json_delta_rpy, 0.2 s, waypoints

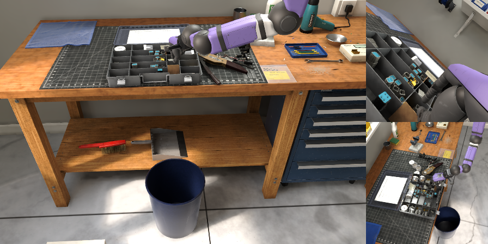R 360 -258 989, 9 -26 -96, 28 -92 28, 0, tips 16 35 120, 16 59 121, 6 36 86, -9 31 78, -18 32 70. Camera 376 884 1594, -4 -77 -64, -100 5 0

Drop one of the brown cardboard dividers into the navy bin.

{"arm": {"position": {"x": 0.0, "y": 0.0, "z": -4.5}, "rotation": {"roll": 0.0, "pitch": 0.1, "yaw": 0.1}, "grip": 0.04, "thumb": {"thumb_x": -0.8, "thumb_y": -3.2, "thumb_z": 1.3}, "index": {"index_x": -1.3, "index_y": 5.3, "index_z": 0.9}, "middle": {"middle_x": 0.0, "middle_y": 0.7, "middle_z": 1.0}, "ring": {"ring_x": -0.2, "ring_y": -0.5, "ring_z": -0.5}, "little": {"little_x": 0.1, "little_y": 0.1, "little_z": 1.3}}}
